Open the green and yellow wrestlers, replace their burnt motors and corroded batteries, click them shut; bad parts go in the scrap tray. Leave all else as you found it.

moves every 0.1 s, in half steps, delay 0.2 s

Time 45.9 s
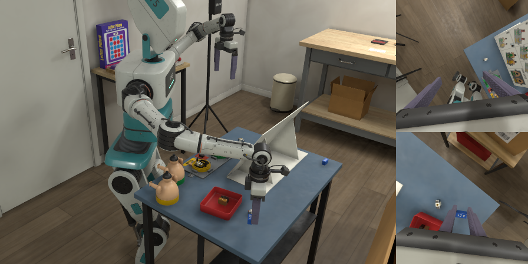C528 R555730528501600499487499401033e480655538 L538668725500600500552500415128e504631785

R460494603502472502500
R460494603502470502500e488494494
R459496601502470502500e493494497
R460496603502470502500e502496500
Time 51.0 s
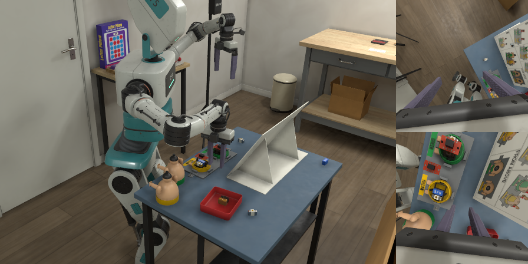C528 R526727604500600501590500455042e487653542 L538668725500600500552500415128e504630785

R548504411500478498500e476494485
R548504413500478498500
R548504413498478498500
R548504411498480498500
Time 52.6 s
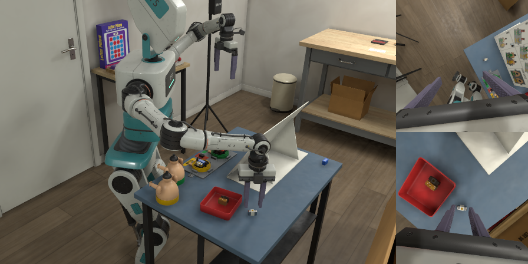C528 R557735548500600500600500502042e484656540 L538668725500600500552500415128e504630785

R498530500
R500530500
R502518500
hold
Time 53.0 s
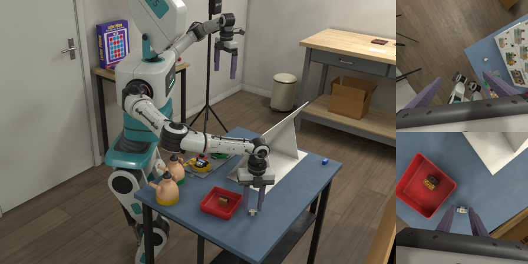C528 R557740548500600500600500506042e484657540 L538668725500600500552500415128e504630785

hold
R500500500500500500482
R500500500
hold
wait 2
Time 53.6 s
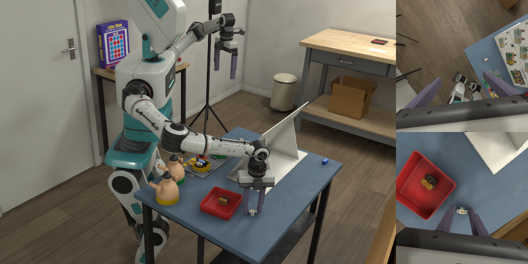C528 R557742548500600500600500506042e484658540 L538668725500600500552500415128e504630785

hold
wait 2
R498474502500504500500
R494448510500508500500
R482442537500514500500
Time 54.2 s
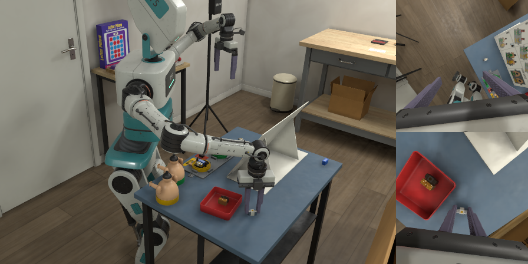C528 R557741549499600500600501506033e484658540 L539668725500600500552500415128e504630785

R465452565500520500500
R455470584500522500500e481482488
R451484591500522502500
R450492595500522502500
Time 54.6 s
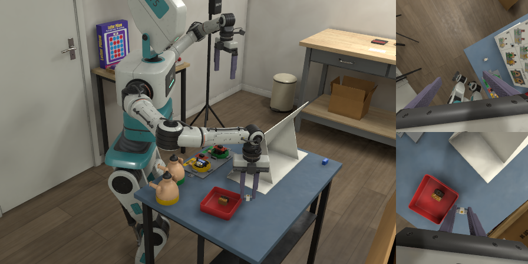C528 R552729559501600500600499493033e480654538 L538668725500600500552500415128e504630785

R450496595502522502500
R450496595502522502500
R450494595502524502500
R450494597502524502500e525494513
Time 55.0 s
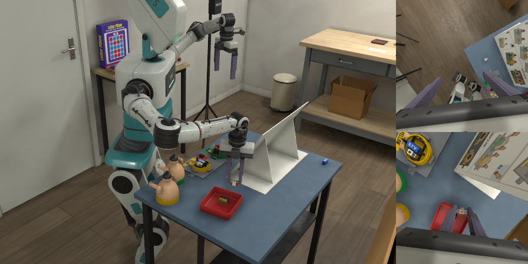C528 R540728579501600499597499476033e479653537 L538668725500600500552500415128e504630785

R450494597500522502500e533492521
R450494595500522502500e541494526
R450494595502522502500
R452492595502522502500
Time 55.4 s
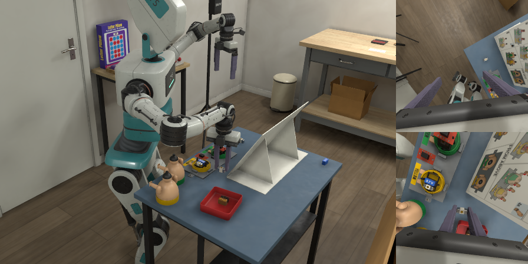C528 R529726601500600499592499460033e484652540 L538668725500600500552500415128e504630785

R451496593502524502500
R454508588500524500500
R460520577500520500500
R477534544502512502500
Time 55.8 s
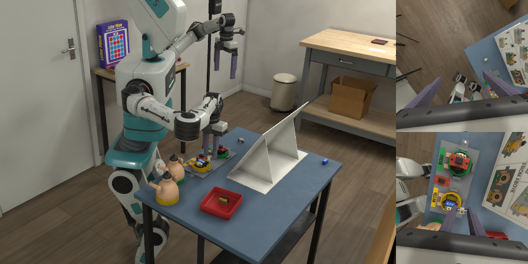C528 R518725621500600500583500444033e495652548 L538668725500600500552500415128e504630785

R492542512e507518511
R500530500
hold
R500500500
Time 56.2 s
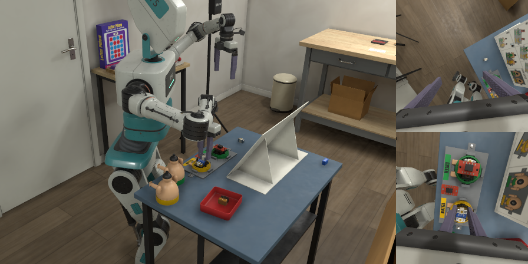C528 R513733629500600500579500438033e502656556 L538668725500600500552500415128e504630785

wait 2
R500500498
R500504498500502500500
R500510498
R500514498
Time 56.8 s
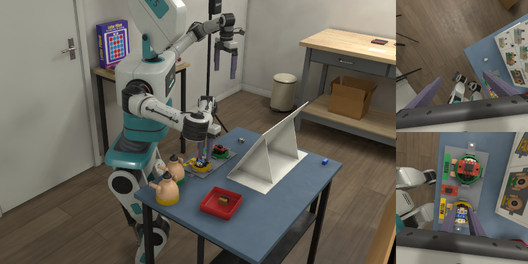C528 R513733629500600500579500438033e502656556 L538668725500600500552500415128e504630785

R500522500
R500528498
R498522498
hold
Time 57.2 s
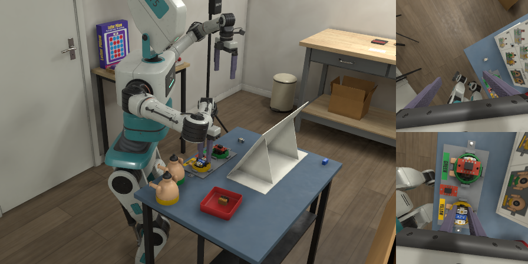C528 R513736629500600500578500438033e501658556 L538668725500600500552500415128e504630785

R498520498
hold
R498518498
R500510498
R500502498500500500510
R500500498500500500509
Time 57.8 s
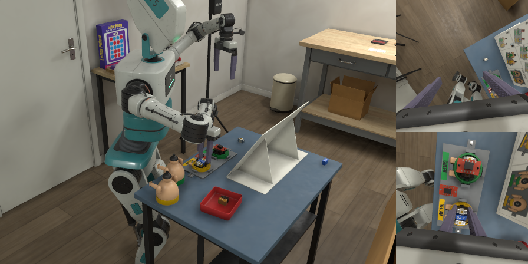C528 R513736629500600500578500438033e502658556 L538668725500600500552500415128e504631785

hold
hold
hold
hold
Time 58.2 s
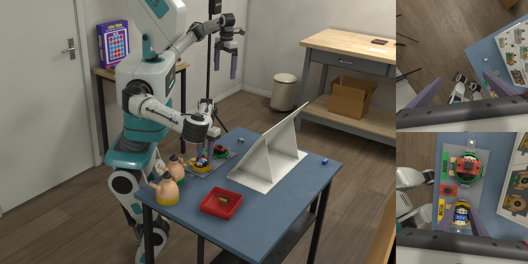C528 R513736629500600500578500438042e501658556 L538668725500600500552500415128e504631785

R500482500
R499466504500500500527
R496470526
R494486548
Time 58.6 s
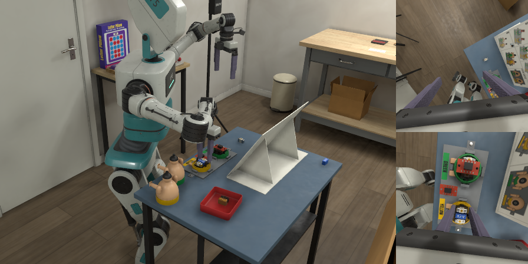C528 R513733629500600500578500438042e501657555 L539668725500600500552500415128e504630785

R492512563
R490530566
R491530553500498500500
R496520538e519510541
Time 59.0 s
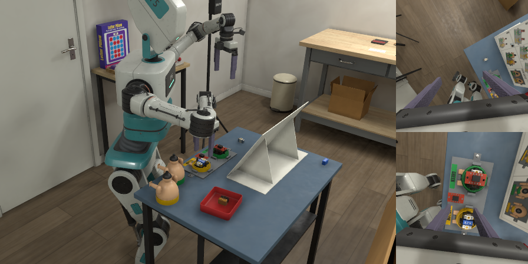C528 R512733640500600500578500438069e507657564 L538668725500600500552500415128e504630785

R498510519e509502521
Re501502504
hold
R500500500
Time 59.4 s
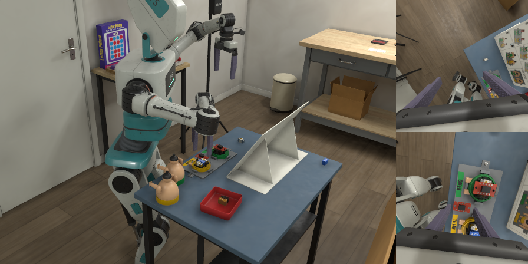C528 R511736647500600500579500438069e512659573 L538668725500600500552500415128e504630785

R500502500
R500514500
R498524500
R498524500
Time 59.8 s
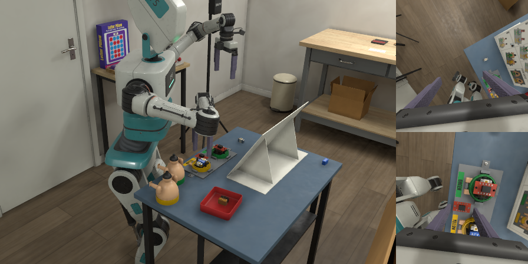C528 R511737647500600500579500438069e512660572 L538668725500600500552500415128e504630785

R500520500
hold
hold
R502500500
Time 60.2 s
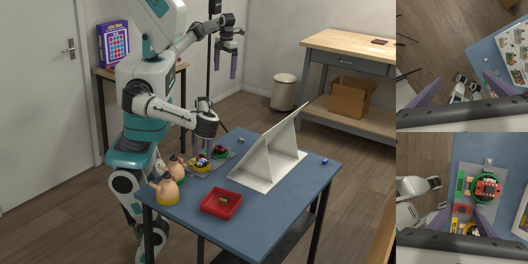C528 R510742647500600500579500438069e512663573 L538668725500600500552500415128e504630785

R502500500500500500486
hold
hold
hold
hold
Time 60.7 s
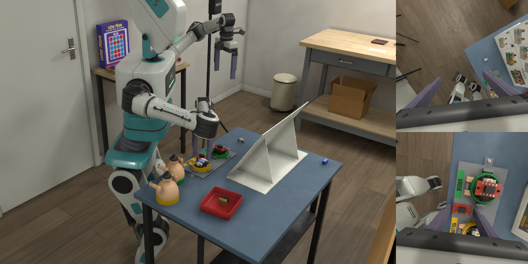C528 R511742647500600500579500438069e512663573 L538668725500600500552500415128e504630785

hold
hold
R500500500500500500495
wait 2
R500478498
R498454492
R497442470
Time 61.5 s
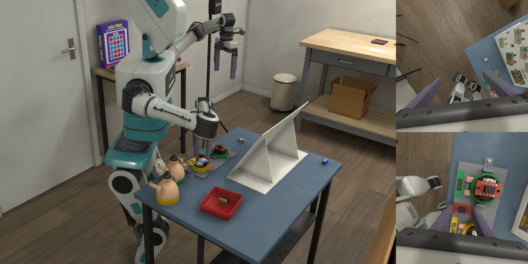C528 R511742647500600500579500438058e512663573 L538668725500600500552500415128e504630785

R498452462
R499478478
hold
hold
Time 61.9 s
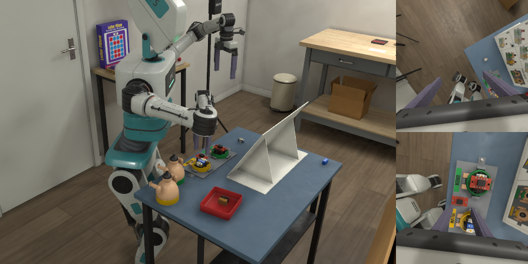C528 R510731642500600500579500438054e509657567 L538668725500600500552500415128e504630785

R501512512500500500515
R501524524
R500528529
R501524524
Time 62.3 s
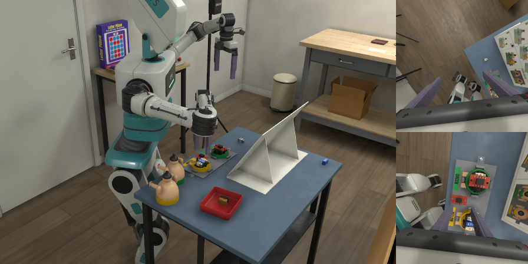C528 R510732642500600500579500438054e509657567 L538668725500600500552500415128e504630785

R501514514
hold
hold
R500500500
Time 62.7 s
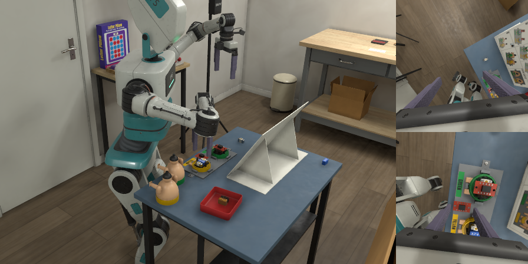C528 R511737647500600500579500438069e512661572 L538668725500600500552500415128e504630785

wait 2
R500514500500498500500
R498526500
R498526500
R500520500
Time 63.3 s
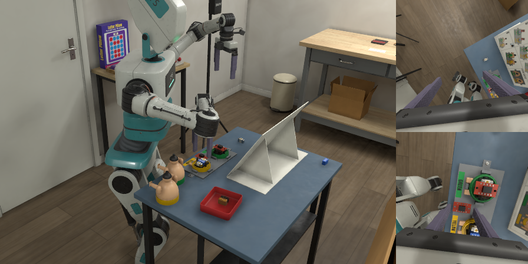C528 R511739647500600500579500439069e512661572 L538668725500600500552500415128e504630785

hold
R500502500
R500500500500500500486
hold
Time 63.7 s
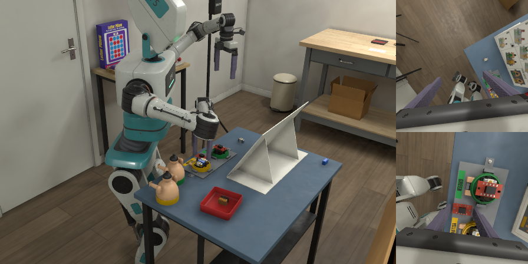C528 R510742647500600500579500439069e512664573 L538668725500600500552500415128e504630785

hold
hold
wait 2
R500478498500500500495
R500454492
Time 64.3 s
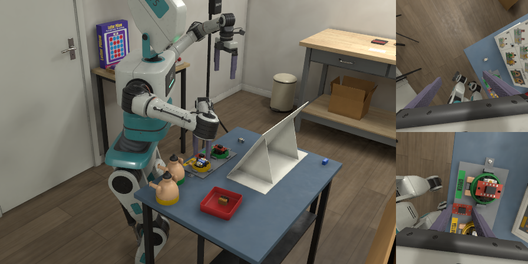C528 R510742647500600500579500439059e512664573 L538668725500600500552500415128e504630785

R499440469
R497440443
R497458421
R495480413498502500500
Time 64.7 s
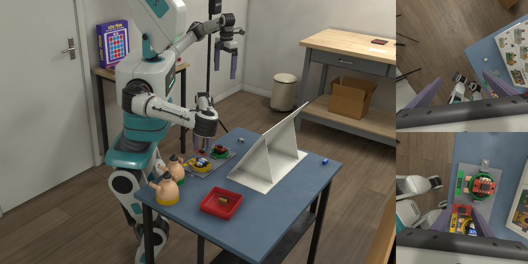C528 R510734644500600500579500439058e510659569 L539668725500600500552500415128e504630785

R495502431e451492439
R499516457e470498468
R500516480
hold
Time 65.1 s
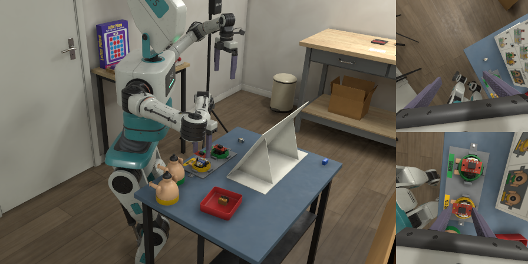C528 R510728627500600501579500438058e499655553 L538668725500600500552500415128e504630785

hold
hold
R502500502
R502502502
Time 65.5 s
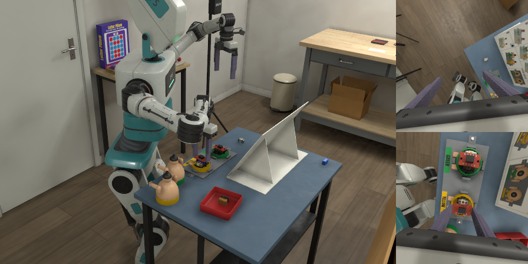C528 R510730625500600500579500438058e498655551 L538668725500600500552500415128e504630785

R500508502
R500512500
R500512500
R500512500
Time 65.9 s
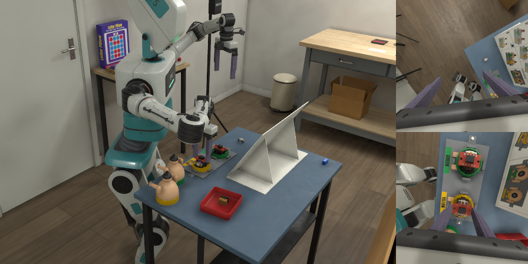C528 R510731625500600500579500438058e498656551 L538668725500600500552500415128e504630785

hold
hold
R500502500500500500510
hold
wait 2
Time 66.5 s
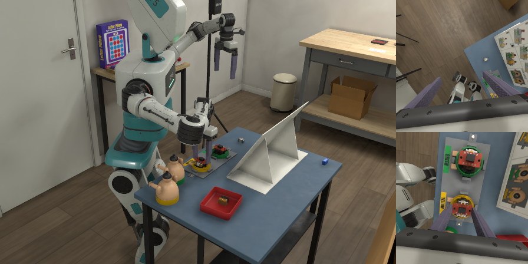C528 R510733625500600500579500438058e498657551 L538668725500600500552500415128e504630785

hold
hold
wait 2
R502474502
R508454508
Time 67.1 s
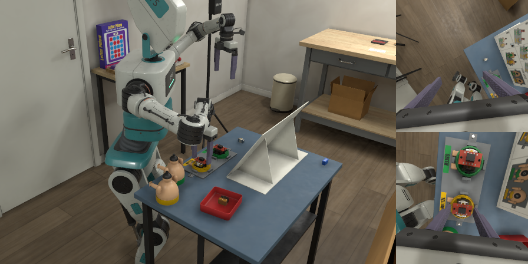C528 R510733625500600500579500438069e498657552 L538668725500600500552500415128e504630785

R529462537
R553480564
R565492580
R565500582e553498582
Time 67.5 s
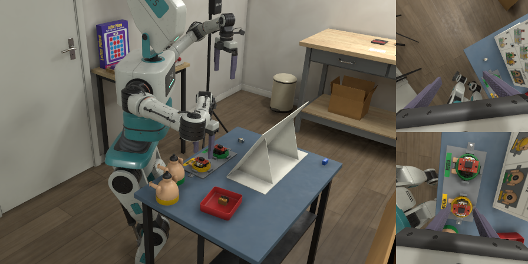C528 R513727629500600500579500438069e501654555 L538668725500600500552500415128e504630785

R563508580e546500584
R560516575
R540532549
R517542519
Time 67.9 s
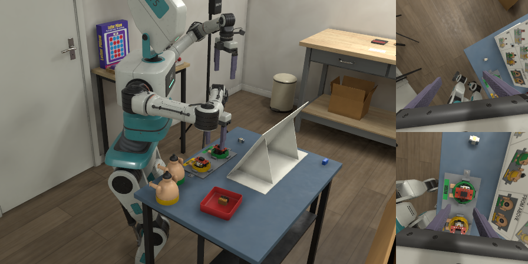C528 R527726647499600499579500438069e513654573 L538668725500600500552500415128e504630785

R505530503
hold
hold
R500500498500500500486
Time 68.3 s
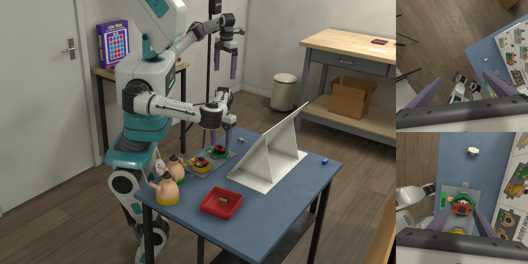C528 R532733653500600500579500438069e515658581 L538668725500600500552500415128e504630785

hold
R500500500
hold
hold
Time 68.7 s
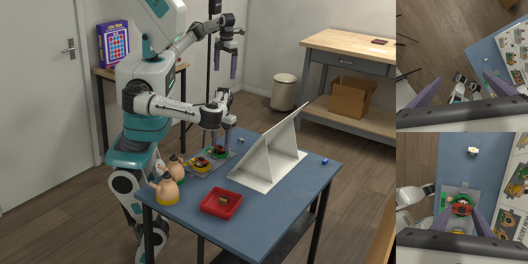C528 R532733653500600500579500438059e515658580 L538668725500600500552500415128e504630785

hold
R489480498500500500495
R474464494
R441476485
R428498479
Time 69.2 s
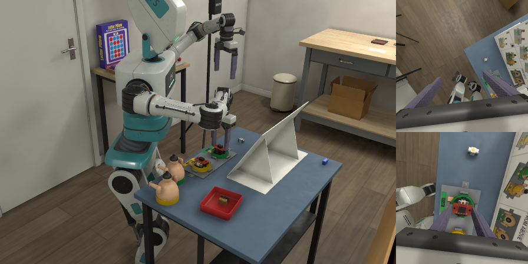C528 R531731653500600500579500438054e515657580 L539668725500600500552500415128e504630785

R456506487
hold
hold
R507474503500500500515
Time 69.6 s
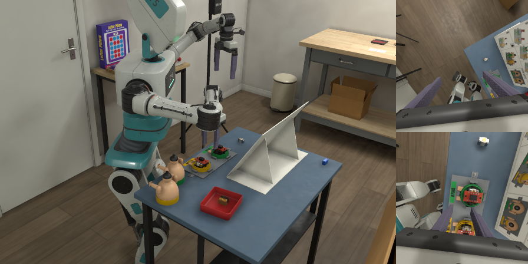C528 R520729650501600500579499438054e513656575 L538668725500600500552500415128e504630785

R519456504
R548486514
R570528519
R552550513
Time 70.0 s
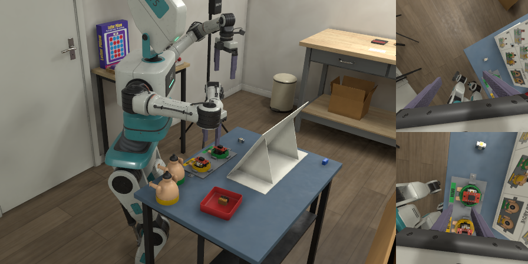C528 R522724650501600500579500438066e514654575 L538668725500600500552500415128e504630785

R522550505
R504532501
hold
hold
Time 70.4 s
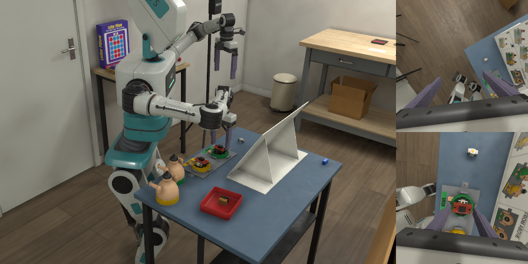C528 R532732653500600500579500438069e515658580 L539668725500600500552500415128e504630785

R500500500500500500486
hold
hold
hold
